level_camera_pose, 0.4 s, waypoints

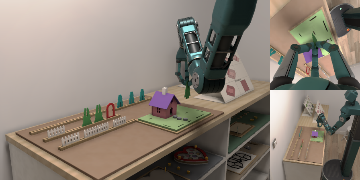R 222 234 1125, 4 100 -4, -21 -3 -98, 1, tips 0 -8 150, 9 5 152, -7 4 150. Base. Camera 1193, 0 23 97, 100 1 0
R556558531504600496479497402001t500500500i500500500m500500500 B500500500

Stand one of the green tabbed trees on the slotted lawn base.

R555572531504600496479497402001t500511494i480488486m515492489
